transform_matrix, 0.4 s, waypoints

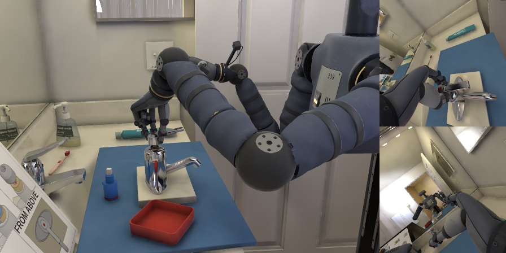R 494 -227 289, 62 78 -5, 75 -58 30, 96, tips 15 -12 123, 21 106 124, 4 106 125, -13 107 122, -28 104 102. L 558 26 156, -1 0 -100, -61 79 1, 23, tips 17 -29 124, 25 -64 125, 5 -69 125, -10 -42 56, -22 -42 51. Base. Camera 493 870 453, -2 -95 -31, -100 3 -1
right matrix: -0.206 0.754 0.624 0.494 0.231 -0.582 0.780 -0.227 0.951 0.305 -0.054 0.289; gripper: 0.096; thumb: 0.015 -0.012 0.123; index: 0.021 0.106 0.124; middle: 0.004 0.106 0.125; ring: -0.013 0.107 0.122; little: -0.028 0.104 0.102
left matrix: -0.790 -0.613 -0.005 0.558 -0.613 0.790 0.002 0.026 0.003 0.005 -1.000 0.156; gripper: 0.023; thumb: 0.017 -0.029 0.124; index: 0.025 -0.064 0.125; middle: 0.005 -0.069 0.125; ring: -0.010 -0.042 0.056; little: -0.022 -0.042 0.051
base: 0.000 0.000 0.000

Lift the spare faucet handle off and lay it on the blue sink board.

right matrix: -0.207 0.754 0.624 0.494 0.231 -0.582 0.780 -0.227 0.951 0.305 -0.054 0.290
left matrix: -0.789 -0.614 -0.004 0.559 -0.614 0.789 0.002 0.026 0.003 0.004 -1.000 0.160; gripper: 0.008; thumb: 0.018 -0.059 0.111; index: 0.022 -0.049 0.120; middle: 0.006 -0.053 0.119; ring: -0.010 -0.043 0.056
